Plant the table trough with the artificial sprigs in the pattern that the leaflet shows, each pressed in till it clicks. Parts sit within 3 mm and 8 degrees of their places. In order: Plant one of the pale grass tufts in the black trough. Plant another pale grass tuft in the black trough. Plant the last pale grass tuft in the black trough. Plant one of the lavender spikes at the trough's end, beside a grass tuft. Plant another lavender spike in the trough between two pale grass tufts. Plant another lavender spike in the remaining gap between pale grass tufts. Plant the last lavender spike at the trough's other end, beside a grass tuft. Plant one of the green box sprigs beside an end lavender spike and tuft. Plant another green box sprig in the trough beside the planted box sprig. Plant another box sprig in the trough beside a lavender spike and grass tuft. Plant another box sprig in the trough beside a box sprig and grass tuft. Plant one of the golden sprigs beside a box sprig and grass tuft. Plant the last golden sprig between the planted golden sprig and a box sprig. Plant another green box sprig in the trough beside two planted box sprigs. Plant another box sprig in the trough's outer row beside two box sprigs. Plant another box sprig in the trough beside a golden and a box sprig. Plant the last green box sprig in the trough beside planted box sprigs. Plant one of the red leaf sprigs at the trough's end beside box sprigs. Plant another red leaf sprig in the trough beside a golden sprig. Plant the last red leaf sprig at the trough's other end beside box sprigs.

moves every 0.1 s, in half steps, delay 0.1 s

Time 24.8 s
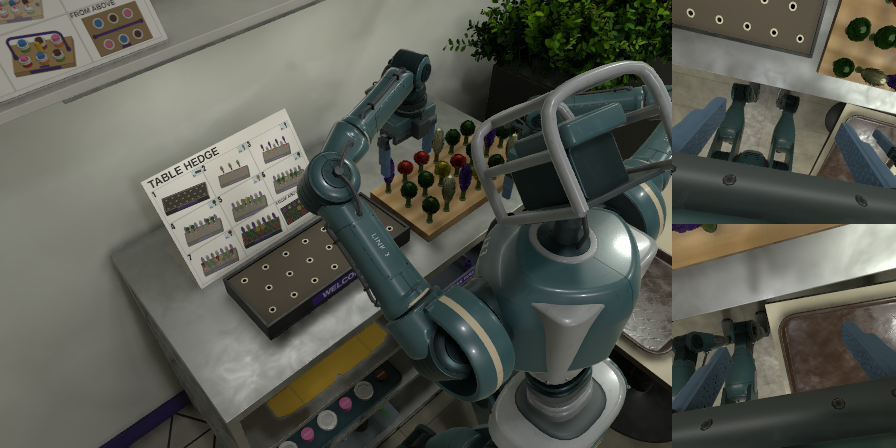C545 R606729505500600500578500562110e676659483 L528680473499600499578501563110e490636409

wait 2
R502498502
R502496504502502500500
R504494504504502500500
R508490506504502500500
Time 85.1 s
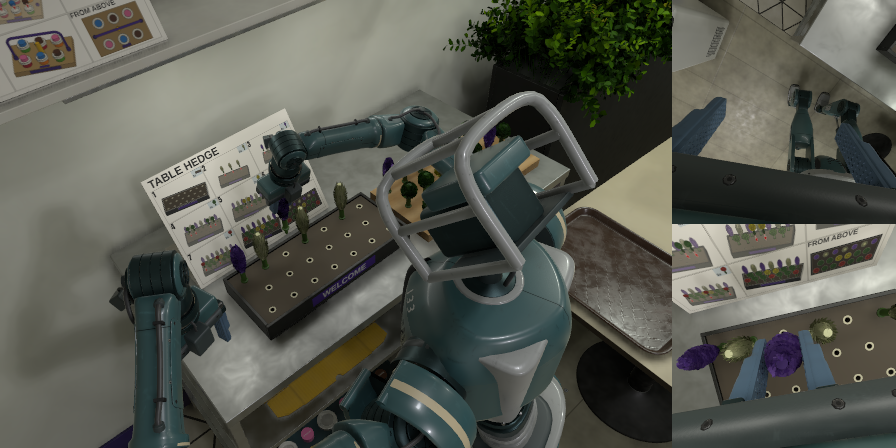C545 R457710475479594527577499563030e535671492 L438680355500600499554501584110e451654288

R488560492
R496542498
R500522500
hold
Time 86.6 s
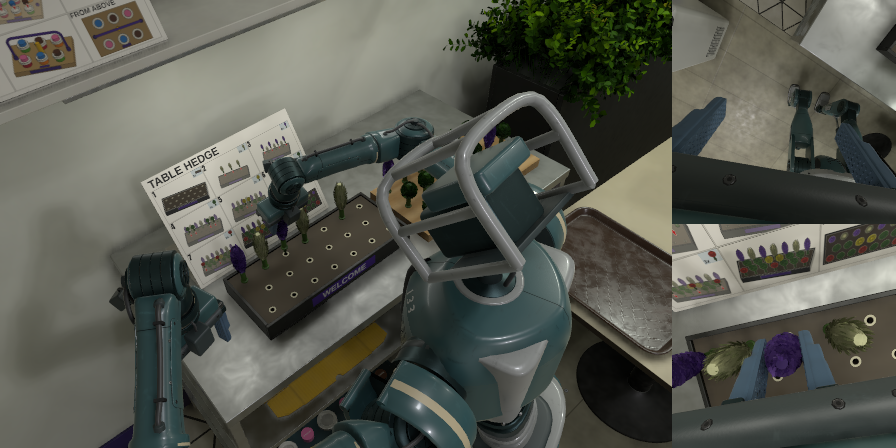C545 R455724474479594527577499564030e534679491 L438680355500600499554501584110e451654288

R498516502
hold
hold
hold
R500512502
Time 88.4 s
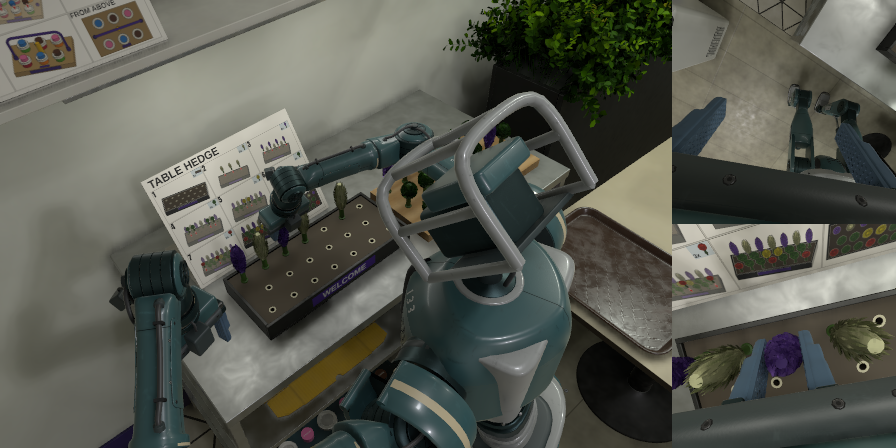C545 R455729474478594527577500563030e534682491 L438680355500600499554501584110e451654288

hold
R500500500500500498500
R500498500
R504482502
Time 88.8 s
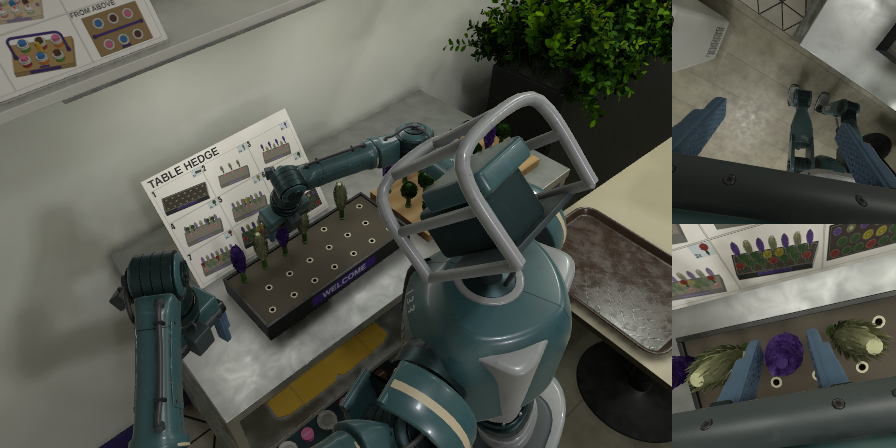C545 R455728474478594526577500564044e534682491 L438680355500600499554501584110e451654288

R506462504e504474504
R512440508
R520426512
R544432528
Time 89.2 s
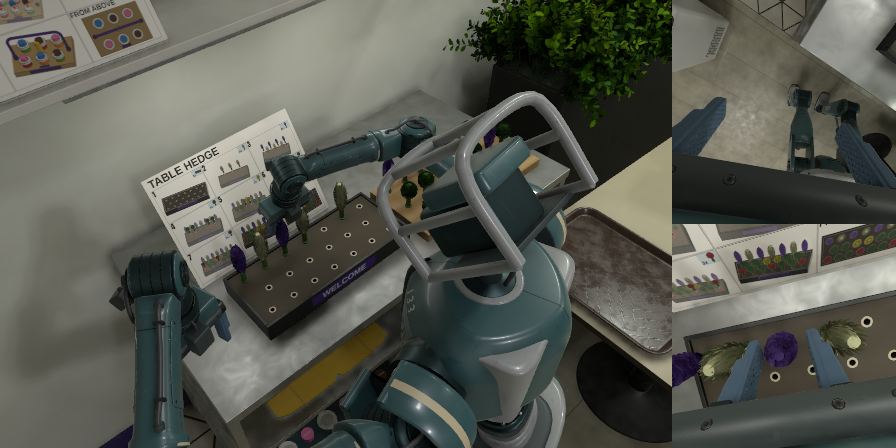C545 R456721475478594527577500564044e535677492 L438680355500600499554501584110e451654288

R568450544500502500500
R586476554
R592494556
R596506558e608504528
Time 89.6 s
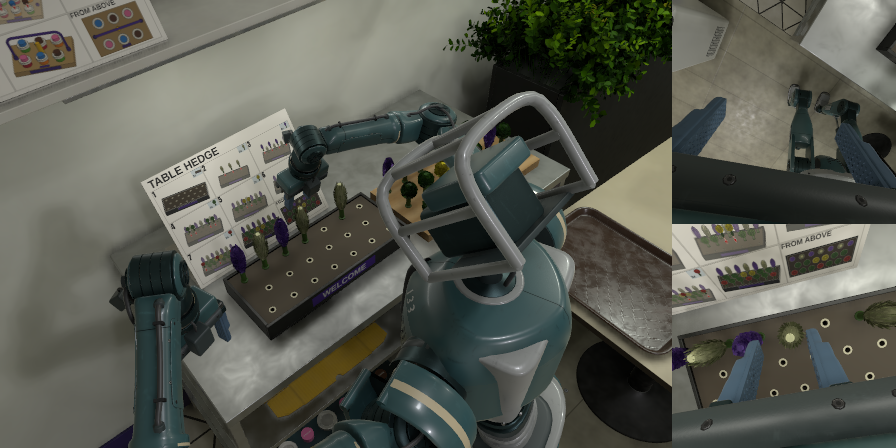C545 R469710483478594527577500564044e549674498 L438680355500600499554501584110e451654288

R594508556
R594506558
R594506558
R594506558500502498500
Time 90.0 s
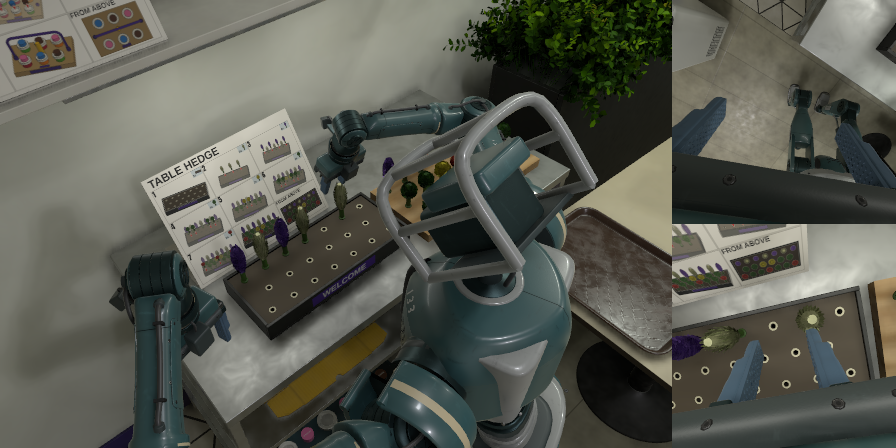C545 R490711496478594527577500564044e572675502 L438680355500600499554501584110e451654288

R594506558
R594506556
R594506556
R594506558
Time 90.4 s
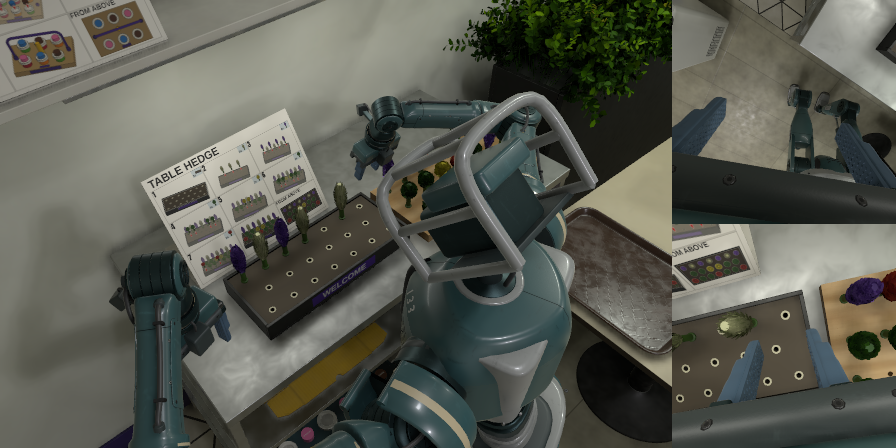C545 R513712510478594527578500563044e601677498 L438680355500600499554501584110e451654288

R594506558
R596506560
R594506558
R594506558
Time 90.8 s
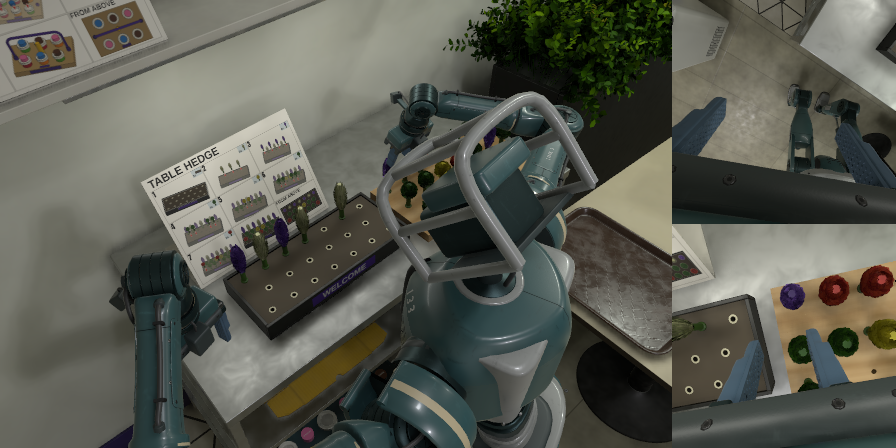C545 R531713521478594527578500563044e615677491 L438680355500600499554501584110e451654288

R594506556500502500500e556504458
R596506558e546508464
R596506558e538506464
R596506558e532502468
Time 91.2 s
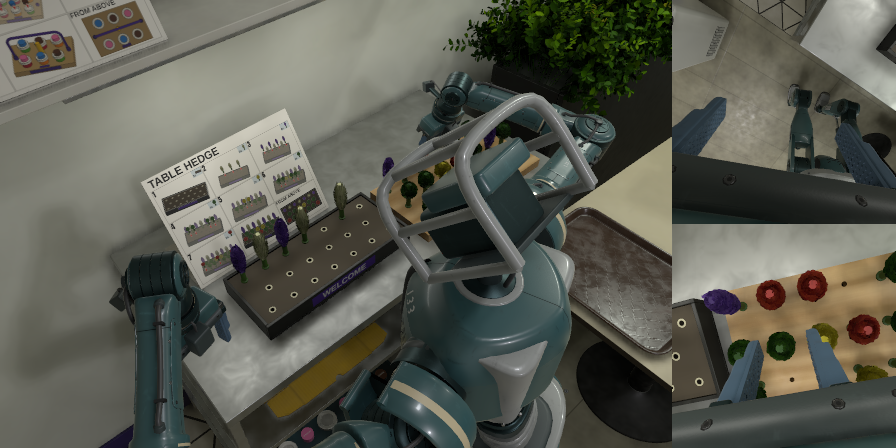C545 R552715533478594527578500563044e627678481 L438680355500600499554501584110e451654288

R596506558500502498500e524502474
R594504558e518502480
R594506556e512502486
R594506556e508502492
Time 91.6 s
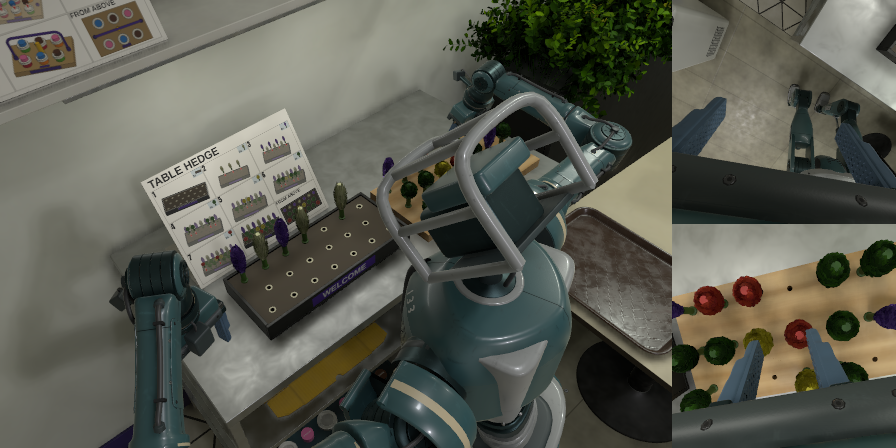C545 R575716547478594527578500562044e634678475 L438680355500600499554501584110e451654288

R592506556e502502498
R584508550
R572508544
R556506534
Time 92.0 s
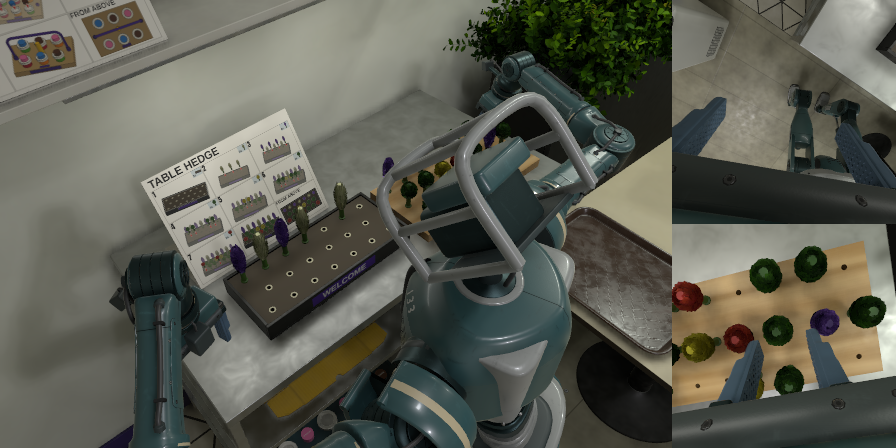C545 R593718557478594527578501562044e634678475 L438680355500600499554501584110e451654288

R538506524
R518504512
hold
hold
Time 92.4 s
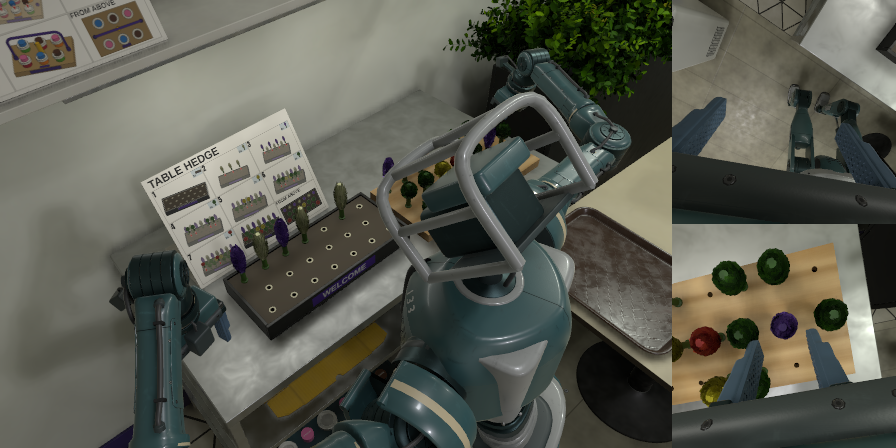C545 R602719563478594527578500562044e632678476 L438680355500600499554501584110e451654288

hold
hold
R496518502
R492538506
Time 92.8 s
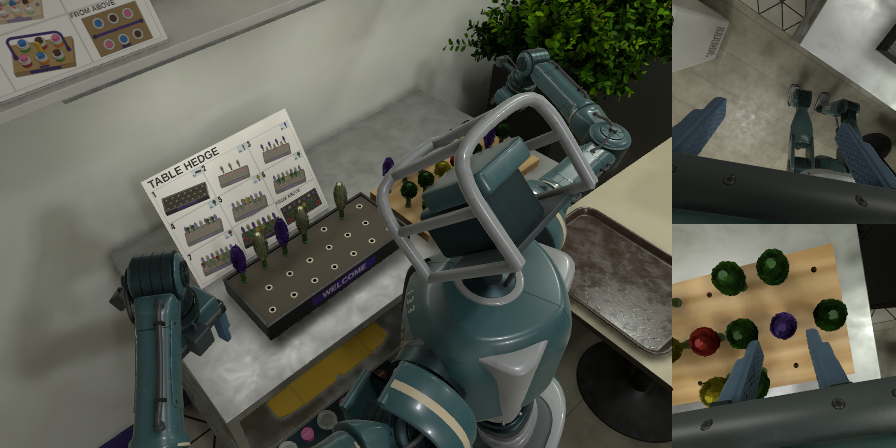C545 R601719563479594527579500562044e632678476 L438680355500600499554501584110e451654288

R488556512
R486562518
R488552516
R492536510
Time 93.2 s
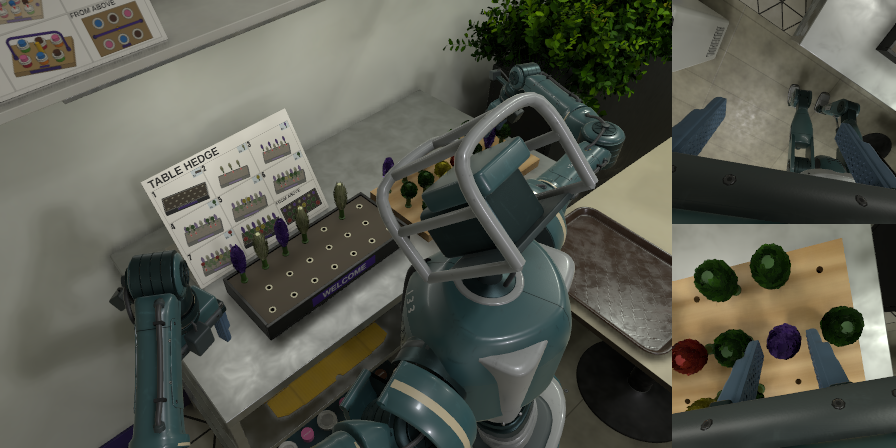C545 R599732566479594527579500562044e630679479 L438680355500600499554501584110e451654288

R498518504
R498506502
hold
hold
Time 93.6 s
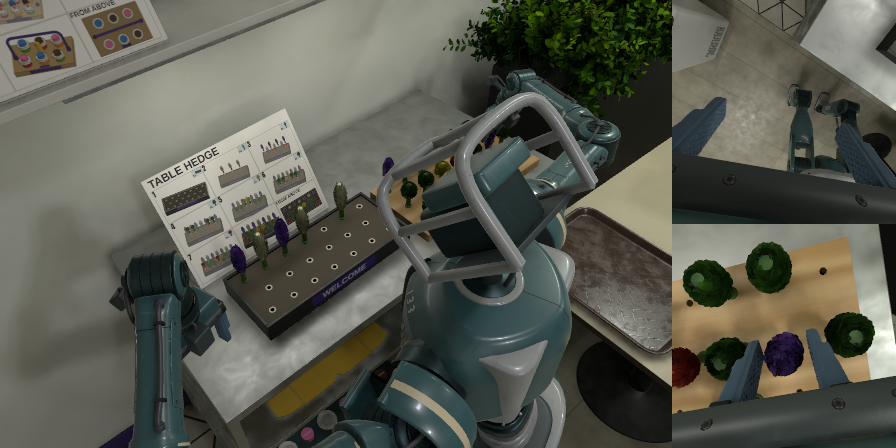C545 R598735567479594527579500562044e629679480 L438680355500600499554501584110e451654288

hold
hold
R500500498
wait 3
R500500500500500500460
R500500500500500500460
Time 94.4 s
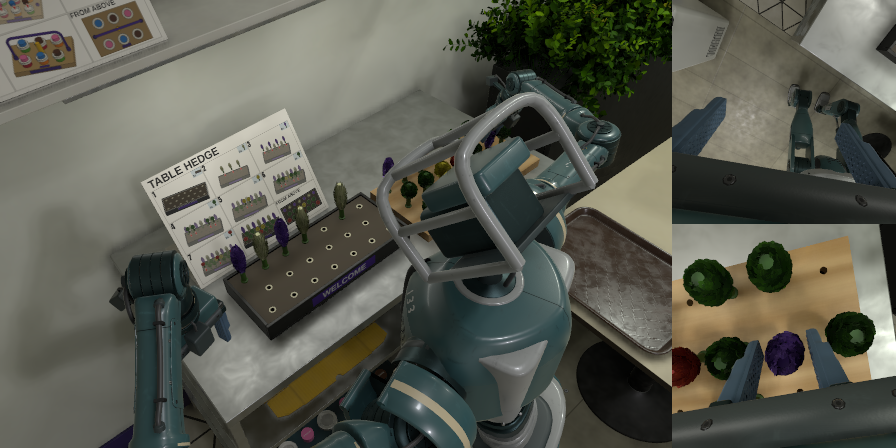C545 R598735566479594527579500562044e629679480 L438680355500600499554501584110e451654288

R500500500500500500460
hold
hold
hold
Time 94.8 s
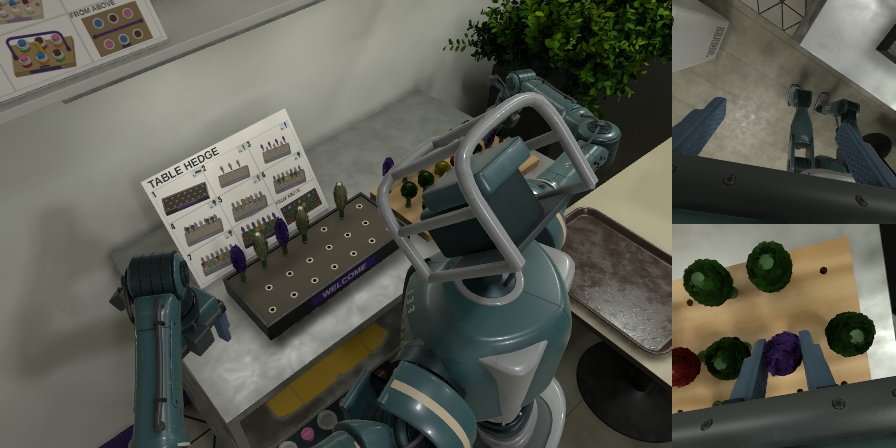C545 R598735566479594527579500562030e629679479 L438680355500600499554501584110e451654288

R500490500
R500472500
R496450498
R488430494
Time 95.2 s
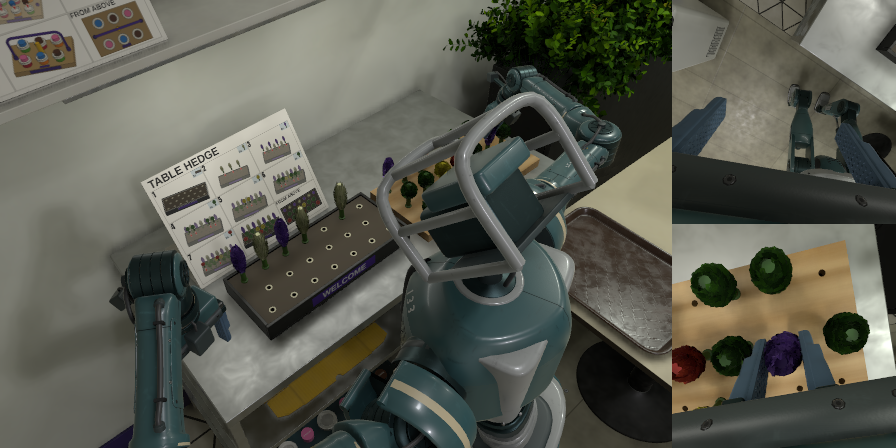C545 R598731566479594527579500562030e629679479 L438680355500600499554501584110e451654288

R476416486
R464410478e498500504
R448416470e494504506
R432432460
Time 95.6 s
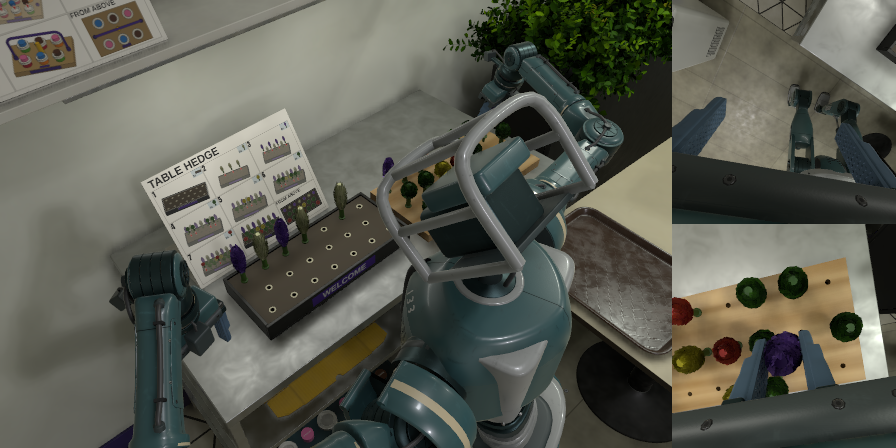C545 R590710562479594527579500562030e629678480 L438680355499600499554501584110e451654288

R420454452
R410470446
R406482444
R406484444
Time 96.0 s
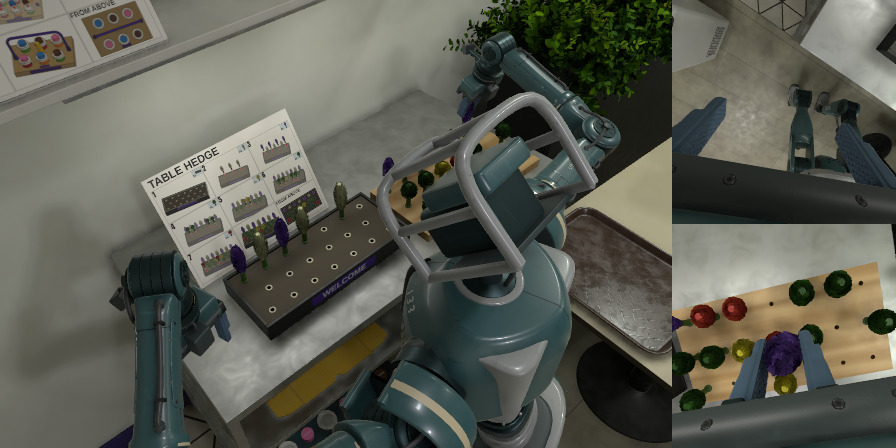C545 R574703552479594527579499562030e628678481 L438680355500600499554501584110e451654288

R404484442
R406484442
R406486442
R406486444
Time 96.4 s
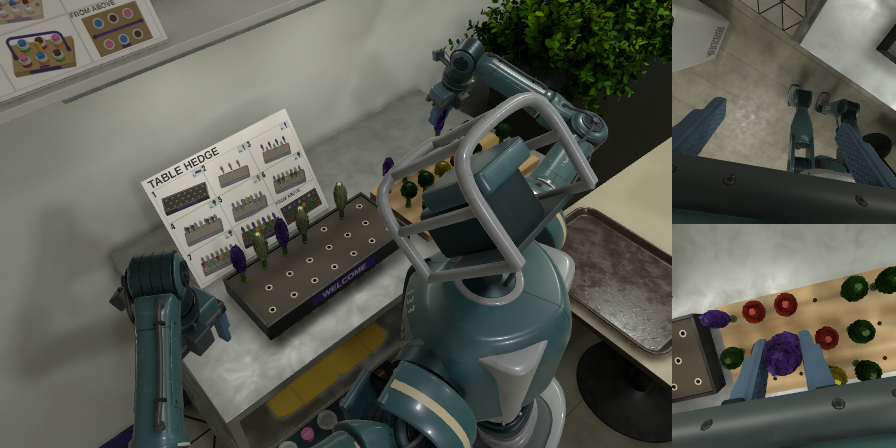C545 R554699539479594527579499562030e623677485 L438680355500600499554501584110e451654288

R406484444
R408484444500498502500
R406484442
R406484442e426492532
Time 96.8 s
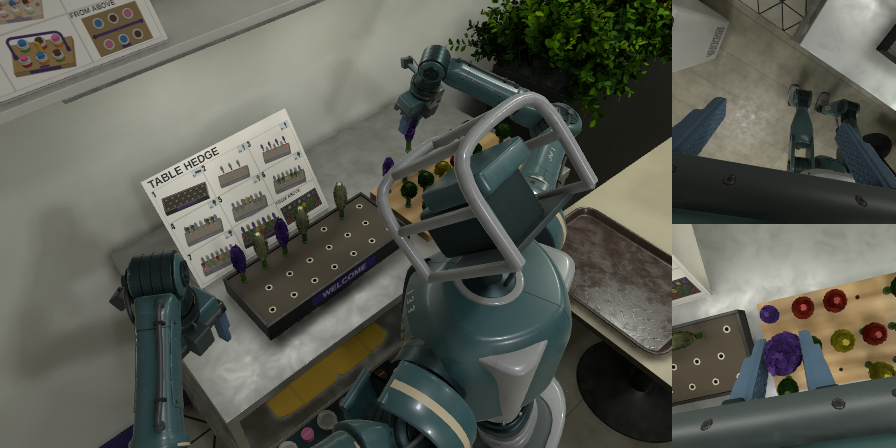C545 R533696527479594527578500562030e612676493 L438680355500600499554501584110e451654288

R406484442e420484530
R406484442500498500500
R408484444
R408484444
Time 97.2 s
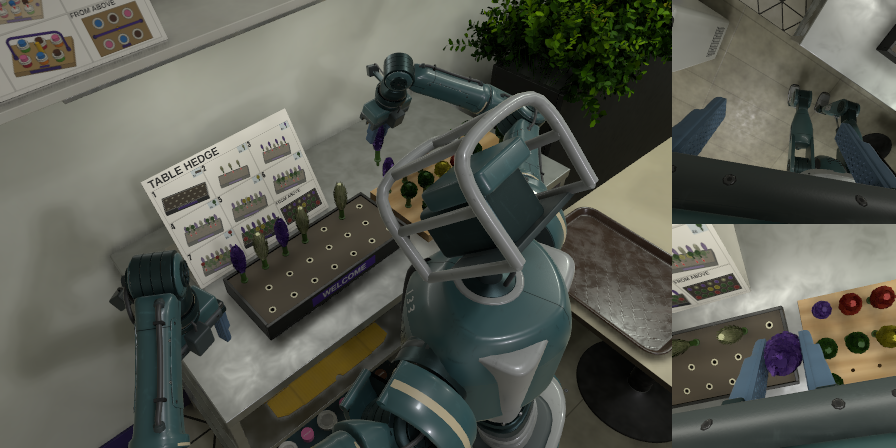C545 R510692513479594527578499563030e589673501 L438680355499600499554501584110e451654288

R406486442
R406488442
R414510448
R428546456e440506496
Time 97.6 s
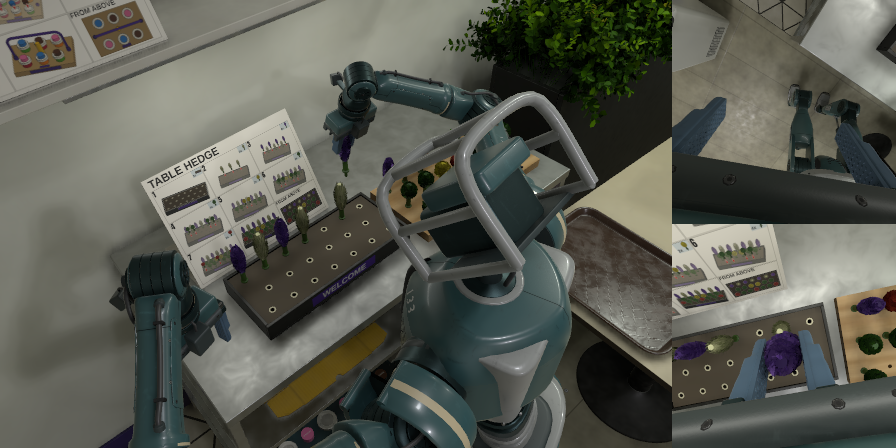C545 R492690502479594527578499563030e572671502 L438680355499600499554501584110e451654288

R446578466500498502500e468518498
R460596474
R472598480
R478588486
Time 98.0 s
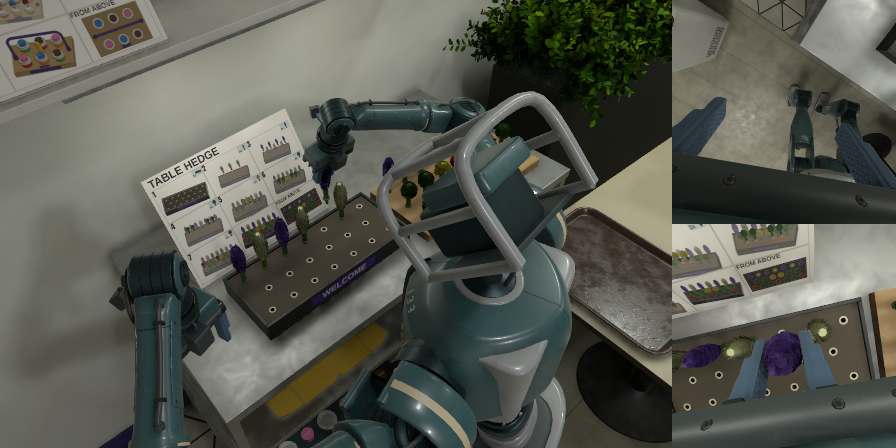C545 R481709495479594527577500563030e562676501 L438680355499600499554501584110e451654288

R484574490
R494552496
R498532498
R500512500
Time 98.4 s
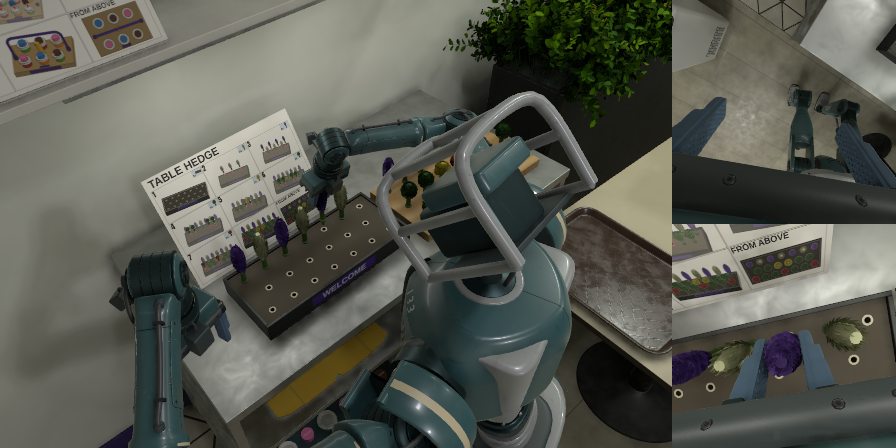C545 R479721494478594527577500563030e561681501 L438680355500600499554501584110e451654288

hold
hold
R502502498
R502508498
R500516500
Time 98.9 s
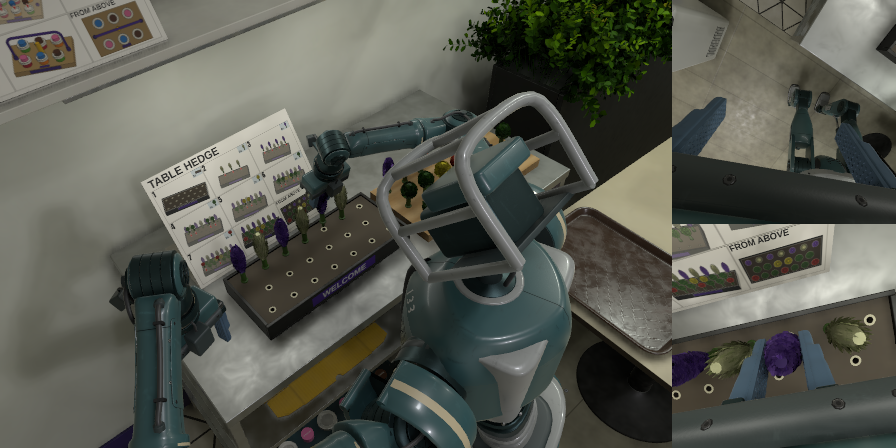C545 R479722494478594527577500563030e561682501 L438680355500600499554501584110e451654288

R500522502
R500516502
hold
hold
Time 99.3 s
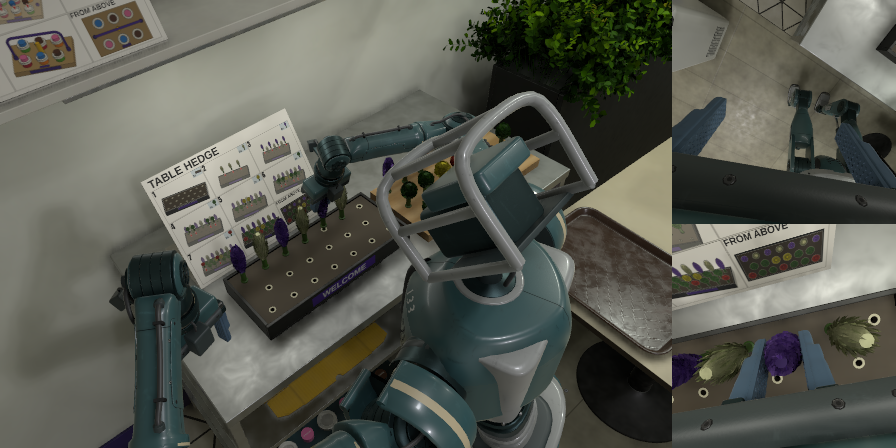C545 R479726494478594527577500563030e561683501 L438680355500600499554501584110e451654288

R500512500
R500522500
R500528500
R500528500
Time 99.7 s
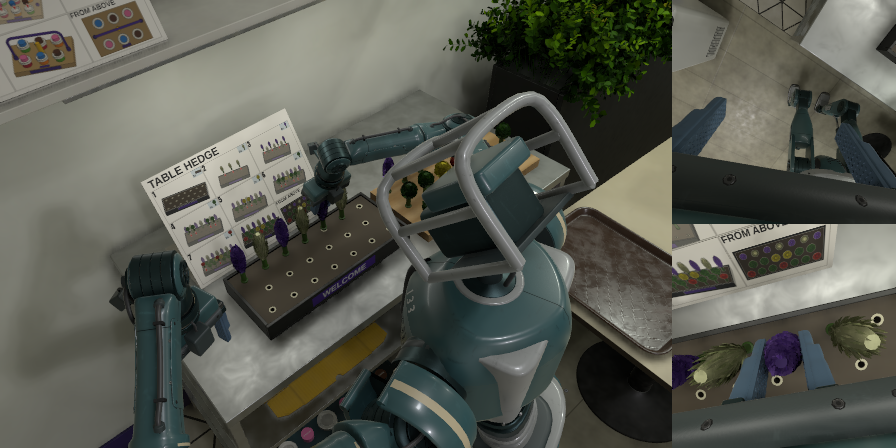C545 R479729494478594527577500563030e562685501 L438680355500600499554501584110e451654288

R500526500
R500524500
R500510500
R500498500
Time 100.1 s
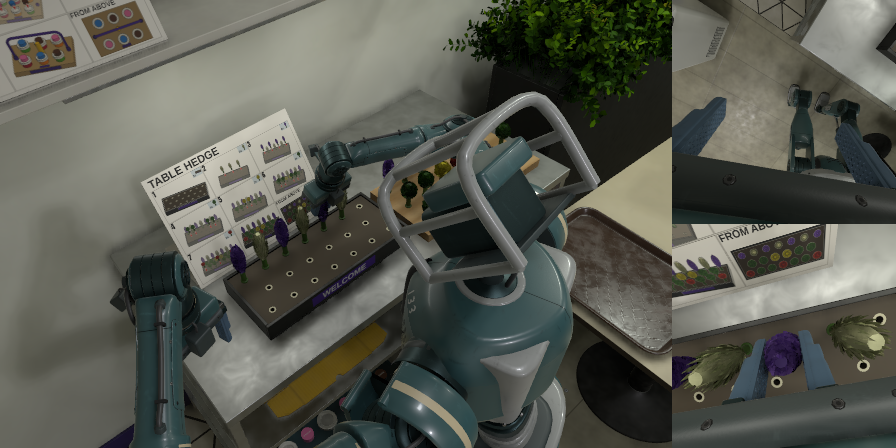C545 R479729494478594527578500563030e562685501 L438680355499600499554501584110e451654288

R500496500
R500494498
hold
hold
R500494498500498498514
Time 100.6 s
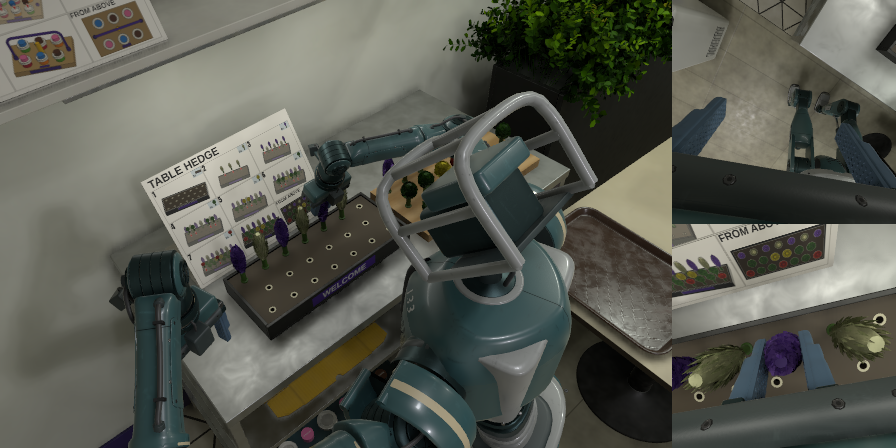C545 R479729494478594527578500563030e562685501 L438680355500600499554501584110e451654288

hold
hold
hold
R502492502e504488502
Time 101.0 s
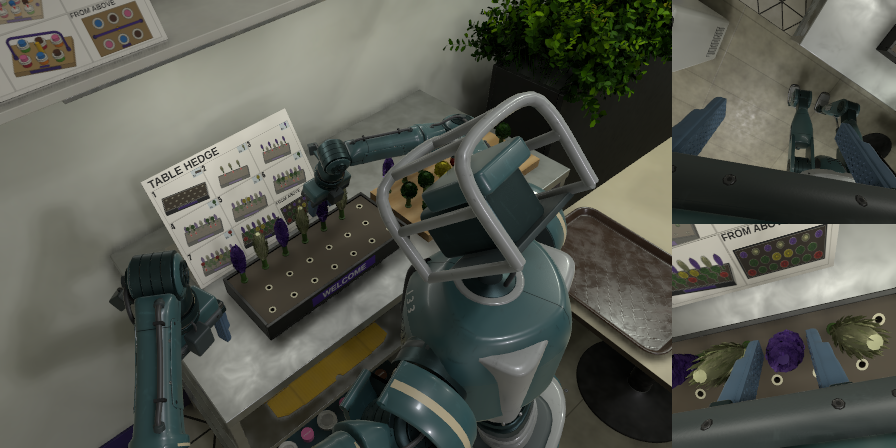C545 R479728494478594526577500564044e561685501 L438680355500600499554501584110e451654288

R504474504
R508452506500502500500
R512434510
R528430522
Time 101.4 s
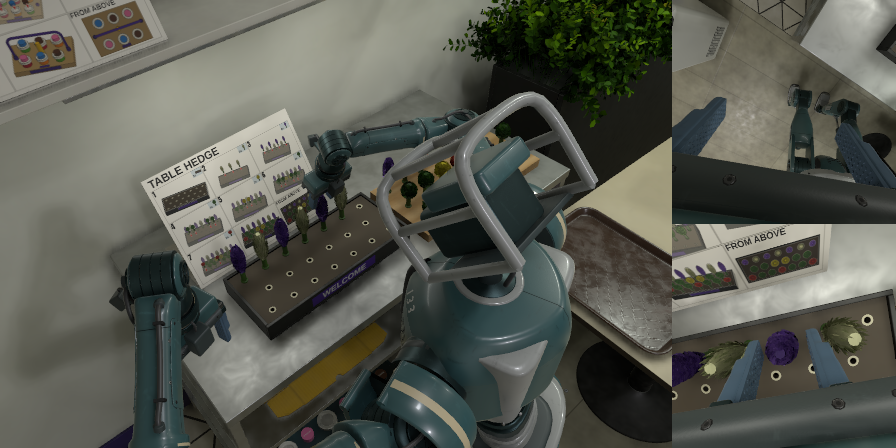C545 R480721495479594527577500563044e562681501 L438680355500600499554501584110e451654288

R550438538
R570458552
R582484560500502500500
R584506564
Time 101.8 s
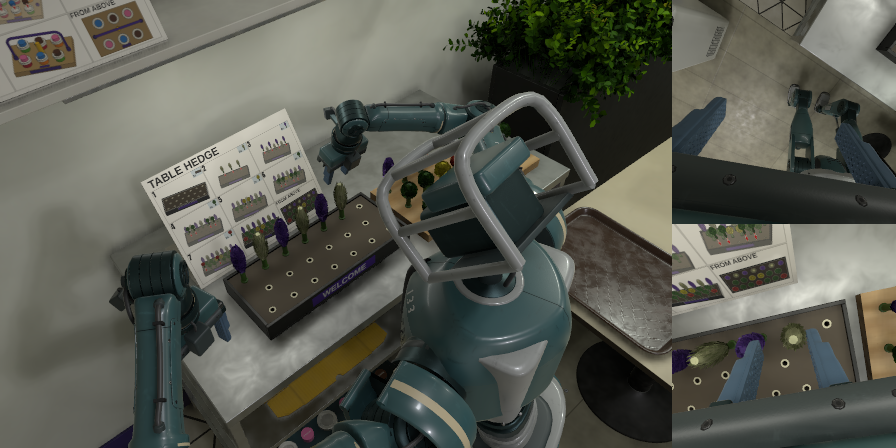C545 R494709505478594527578500563044e577678502 L438680355500600499554501584110e451654288

R584518562
R582524562500502498500
R584528562
R578528556
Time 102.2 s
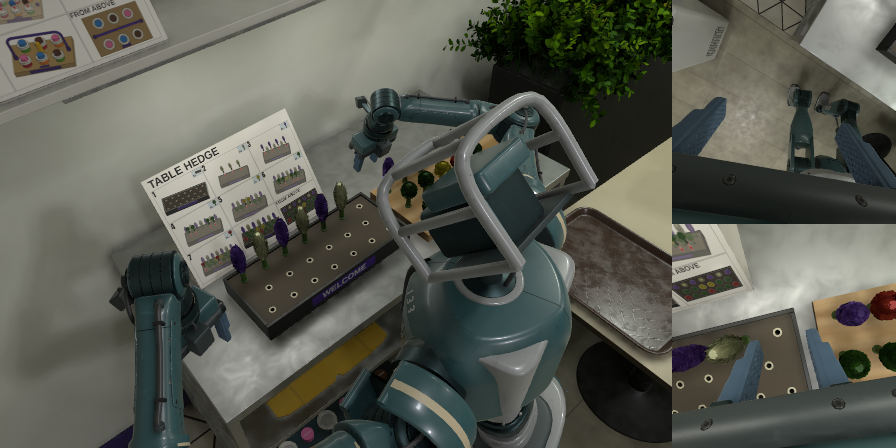C545 R512714519479594527578500562044e597679499 L438680355500600499554501584110e451654288

R570524550500502500500
R556518542
R540514530
R524508518
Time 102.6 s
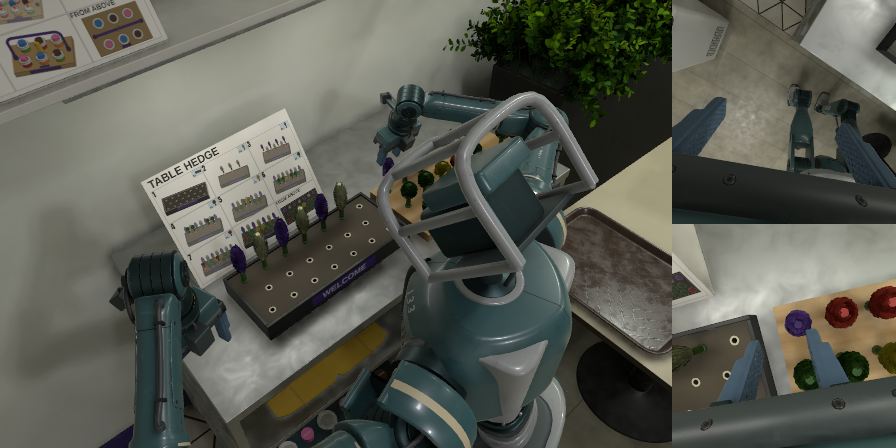C545 R524718527479594527579500562044e607678495 L438680355500600499554501584110e451654288

R510504508
hold
R500500500
hold
R500510502
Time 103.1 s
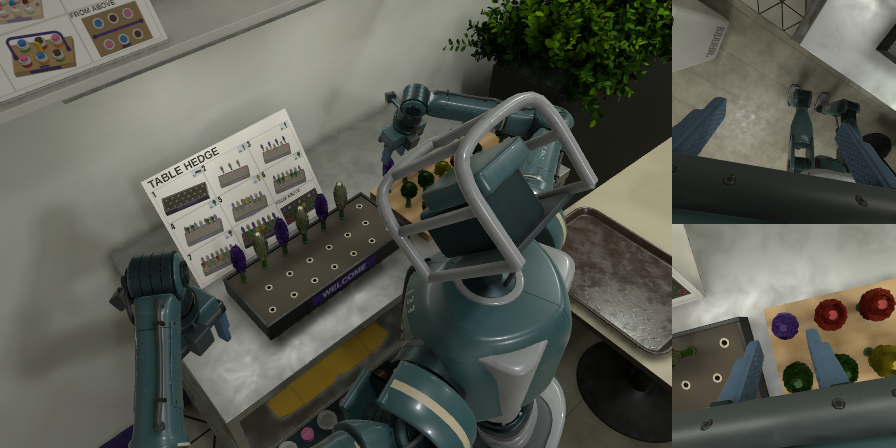C545 R526719529479594527579500561044e609678494 L438680355500600499554501584110e451654288

R498528504
R494548510
R488562516
R488560516
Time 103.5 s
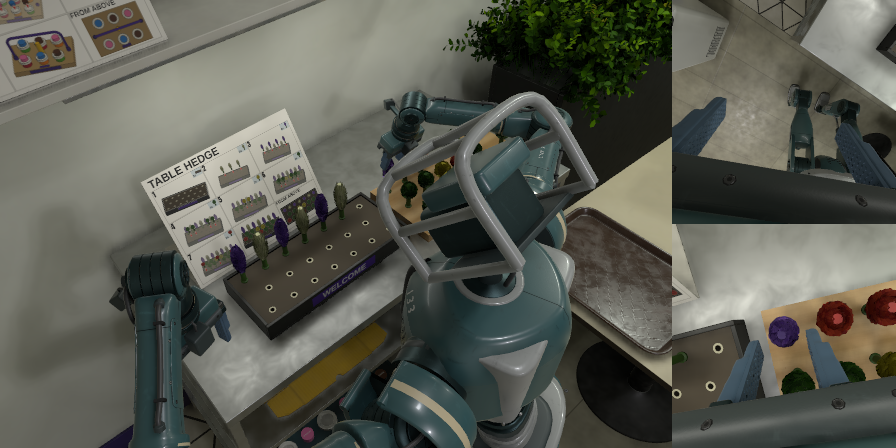C545 R525726530479594527579500561044e609679494 L438680355500600499554501584110e451654288

R490546512
R494528508
hold
hold
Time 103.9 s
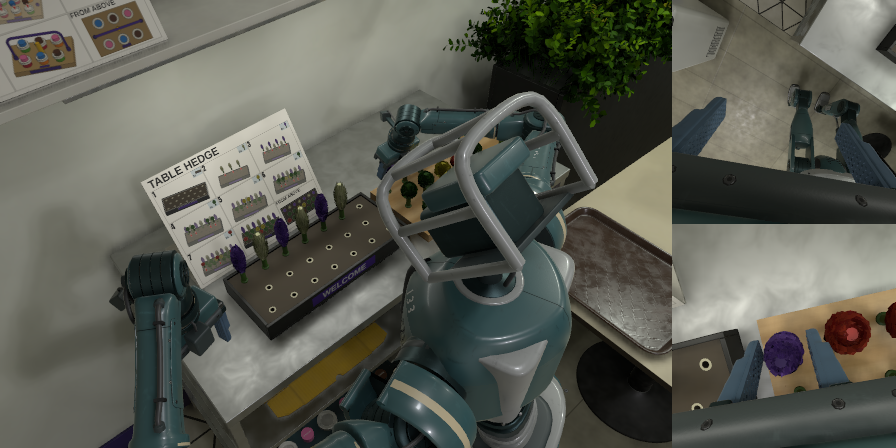C545 R523735533479594527579500561044e606680496 L438680355500600499554501584110e451654288

hold
R500498500500500500460
R500500500500500500460
R500500500500500500460
hold
R500500500500500500460
